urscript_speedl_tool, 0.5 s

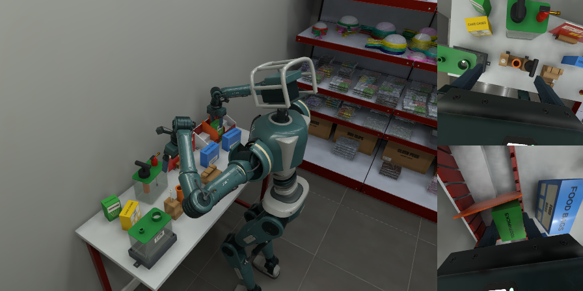R 18 1060 1621, 4 100 -2, 83 -5 -55, 49. L -161 848 1009, -22 97 14, 54 0 84, 110. Base. Camera 1170, 2 60 80, 100 -3 0

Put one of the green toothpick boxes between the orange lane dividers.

speedl(in_tool([-0.001, 0.006, 0.027, 0.08, -0.01, 0.00]), a=5) # right
rq_move(150) # right
speedl(in_tool([0.000, 0.000, 0.000, 0.00, 0.00, 0.00]), a=5) # left
rq_move(0) # left
set_base([0.000, 0.000, 0.000])
